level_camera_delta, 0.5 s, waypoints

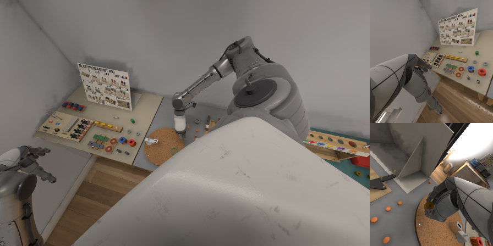R -13 724 339, -1 100 0, 1 0 -100, 20, tips 16 33 134, 26 69 136, 7 69 135, -11 47 60. L -476 447 88, 0 100 0, 70 0 -72, 104, tips 9 10 133, 25 -112 135, 6 -113 135, -11 -113 131. Base. Head -44 60. Camera 840, 0 87 50, 100 0 0

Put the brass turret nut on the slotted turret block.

R375493492500526500484t500525491i498485495m500490496r500500500 L500500500 B500500500 E501500
